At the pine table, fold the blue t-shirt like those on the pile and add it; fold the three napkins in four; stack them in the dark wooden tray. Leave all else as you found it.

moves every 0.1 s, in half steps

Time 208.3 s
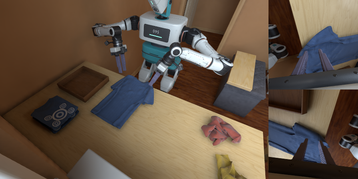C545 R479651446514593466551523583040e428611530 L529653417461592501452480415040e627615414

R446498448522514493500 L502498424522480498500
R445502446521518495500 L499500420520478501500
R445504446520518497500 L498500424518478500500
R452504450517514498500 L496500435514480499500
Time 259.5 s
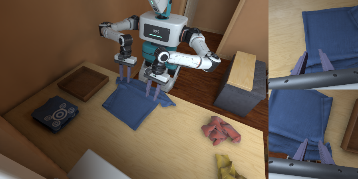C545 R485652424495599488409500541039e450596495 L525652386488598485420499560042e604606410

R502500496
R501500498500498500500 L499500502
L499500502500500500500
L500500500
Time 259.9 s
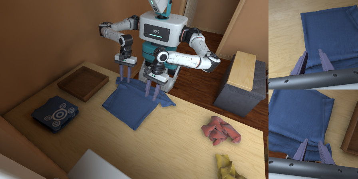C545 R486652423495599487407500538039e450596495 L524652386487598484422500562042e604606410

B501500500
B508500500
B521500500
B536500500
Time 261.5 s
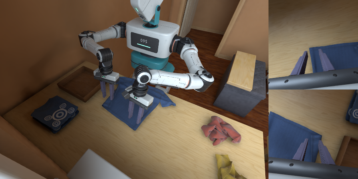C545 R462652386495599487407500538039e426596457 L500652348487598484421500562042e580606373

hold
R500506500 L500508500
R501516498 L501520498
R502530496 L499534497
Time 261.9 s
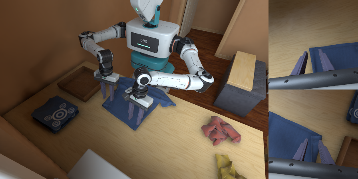C545 R462654386495599487408500538039e426597457 L500655348487598484421500562042e580607372

R502538496 L499544497
R502544496 L499550497
R501546498 L499548497
R500540500 L500542500
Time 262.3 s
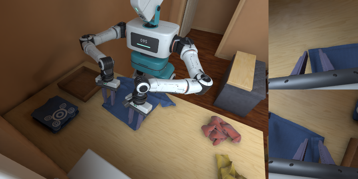C545 R462664385495599487407500538039e426602457 L500665347488598484421500562042e581612373

R500534500 L501534498
R500524500 L500524500
R500516500 L498516499
R500508500
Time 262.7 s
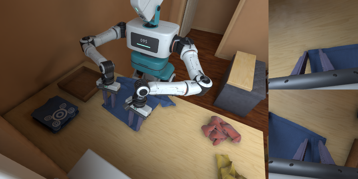C545 R462669385495599487407500538039e426604457 L500669347487598484421500562042e582614373

hold
R498502499500500500497 L500506500500500500500
R498500499500500500509
hold
hold
R500502500
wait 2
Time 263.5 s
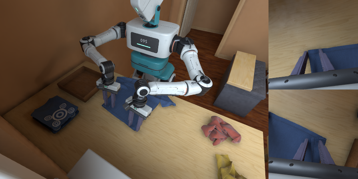C545 R462669385494599487408500538038e426605457 L500669347487598484422500562042e582614373

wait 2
R500500500500500500492 L502506501500500500490
L502506501500500500490
L500506500499500497490
hold
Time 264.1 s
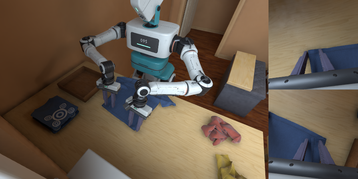C545 R462669385494599487408500538038e426604457 L500669347486598484422499562036e582614373

L503506499501500498497
hold
hold
R500502500500500500493 L503506499498500499490
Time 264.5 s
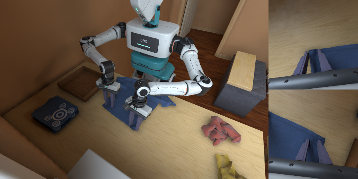C545 R462669385494599487408500538030e426604457 L500669347486598484422499562033e582614373

hold
hold
hold
hold
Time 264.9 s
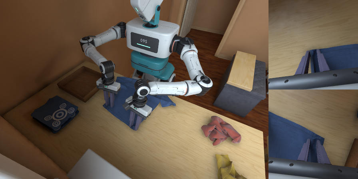C545 R462669385494599487408499538023e426604457 L500669347486598484422499562024e582614373

hold
R499502497500500500493 L503506499501500498492
hold
R500500500501500498493
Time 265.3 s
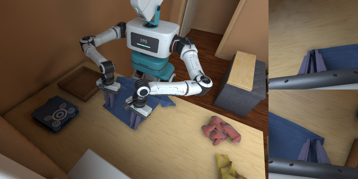C545 R462669385494599487408499538023e426605457 L500669347486598484422499562016e582614373

R500500500
hold
hold
R500502500500500500492 L503506499499500497492
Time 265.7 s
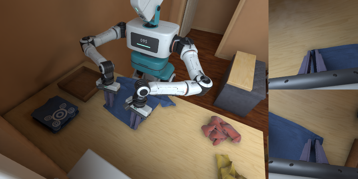C545 R462669385495599488408500538016e426605457 L500669347486598484422499562016e582614373

R500502500500500500492 L503506499499500497492
R500502500500500500495 L503506499501498498492
hold
L503506499498500499495
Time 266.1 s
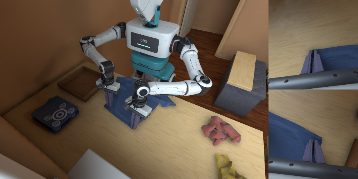C545 R462669385495599487408500538006e426605457 L500669347487598484421499562006e582614373

hold
hold
L503506499501500498500
hold
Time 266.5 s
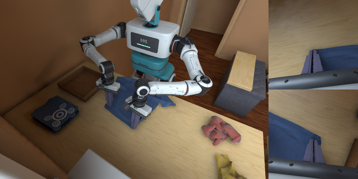C545 R462669385495599487408500538003e426605457 L500669347487598483422500562004e582614373

hold
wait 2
R497494496 L503500499
R493486496497502501500 L504494497
R489474494 L502480496497498501500
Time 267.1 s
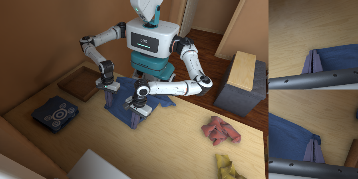C545 R461667385494599487408500539003e426604457 L500669347487598484422500562003e582614373

R484466492496502503500 L500466496
R482464486496502503500 L499464493499496502500
R480468482495504502500 L498470487498496504500
R477478474492504502500 L498480483494496503500
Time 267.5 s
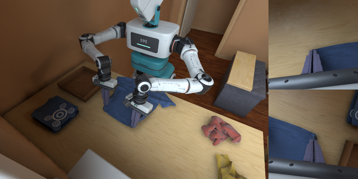C545 R458660382493598484409500541003e425600458 L500662345486597482420499560003e582611373

R475488466491504504500 L498488478494496503500
R477498463491504504500 L496498473493496505500
R475502462490504506500 L497502467493496505500
R475504462491502504500 L496502464493496505500
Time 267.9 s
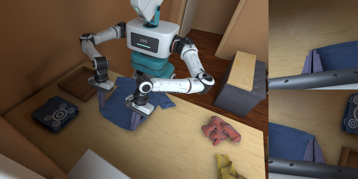C545 R452659374489597478410500543003e427599456 L499661339483596476418500558003e583611373

R477506463491502504500 L496502464493496505500
R477508463491502504500 L495504463493498505500
R477508463491504504500 L495504463494498503500
R481508467 L497504467495498502500
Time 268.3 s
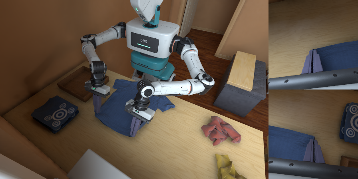C545 R447660365486595472411500545003e429601454 L499661331481594471417500556003e582611373

R486508475496502503500 L498502474495498502500
R489506483496500503500 L499502481496498503500
R492504489496500503500 L498502487
R497504494
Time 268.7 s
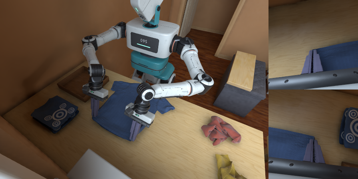C545 R445661361484594470411500546003e431601453 L498662327480593469417500555003e582612373

hold
R500500500
hold
L501500498
hold
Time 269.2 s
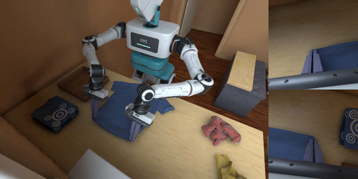C545 R445662361484594470411500546003e431601453 L498662326480593469417500555003e582611373

hold
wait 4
R497500496 L502500496
R494500490497500501500 L504500488499498502500
R492502482495498502500 L505502478
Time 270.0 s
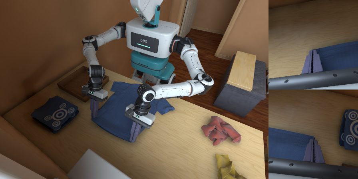C545 R444662359484593468411500546003e432602452 L499662325479592468416500555003e582611373

R489504478494496503500 L506504472497498501500
R488506476494496503500 L505506469495498502500
R488508476494496503500 L506508467495498502500
R488512476494496503500 L507514470496496503500
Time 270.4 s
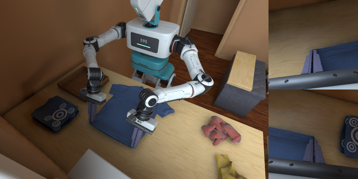C545 R441663354483591464410500543003e433603451 L500663318478591466415500553003e582612373

R489516478494498503500 L504518475496494503500
R491518484495498502500 L504518480495496502500
R492518489 L501516485495498502500
R495512493 L501512489497496501500
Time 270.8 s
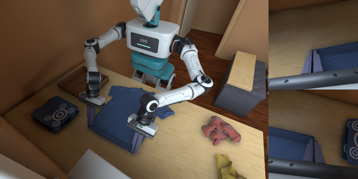C545 R440667351482590461409500541003e434605450 L500667314478590462414500551003e582614373

R498508495499500502500 L501510494
hold
L501502498
R497502501
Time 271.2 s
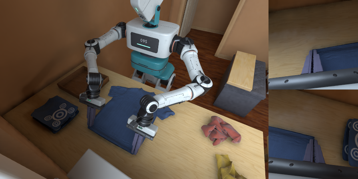C545 R440668350482590460409500541003e435606450 L500668313478590462414500550003e582614373

hold
hold
hold
L504500497500500500517
L506500497500500500531
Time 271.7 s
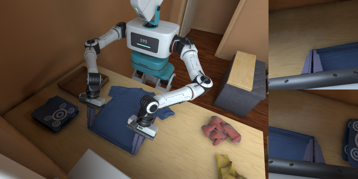C545 R439668350482590460409500541003e435606450 L501668313478590462414500551003e582614373

L510500494
L514498491500500500537
L514496491
L513496493
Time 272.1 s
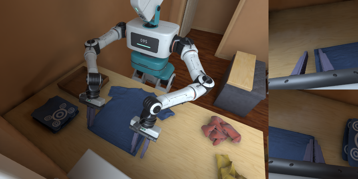C545 R439668350482590460409500541003e435606450 L503668312478590462414500551040e584614373

L515492492
L518488492
L514480494
L510474498
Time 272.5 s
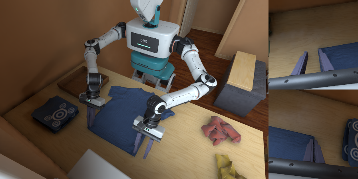C545 R439668350482590460409500541003e435606450 L507664310478590462414500551040e587613373

L506482501
hold
hold
L500488509
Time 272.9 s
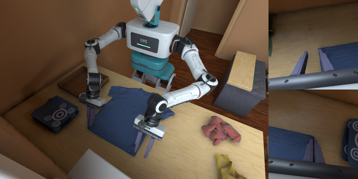C545 R439668350482590460409500541003e435606450 L508662310478590462414500551040e587612373

L500472521501500498500
L500454534504500497500
L497444548504500497500
L493452564504500497500
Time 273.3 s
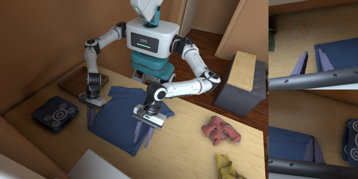C545 R439668350482590460409500541003e435606450 L507652319479591464414500551040e588608373

L489468576506500497500
L484480582506500497500
L479486582506500497500
L475488582506500497500
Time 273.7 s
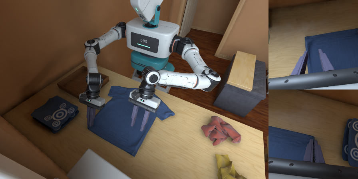C545 R439668350482590460409500541003e435606450 L503647337481593467414500550040e588606373

L472490582
L471492580504500497500
L469494579506500497500
L469494579506500497500
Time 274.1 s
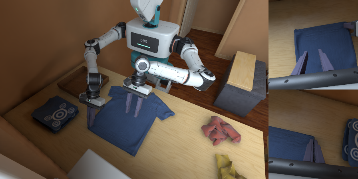C545 R439668350482590460409500541003e435606450 L496646355483594470413500550040e581605372

L467494580
L465494579504502497500e454488505
L465496579506502497500e452476506
L466498577505500498500e452472509
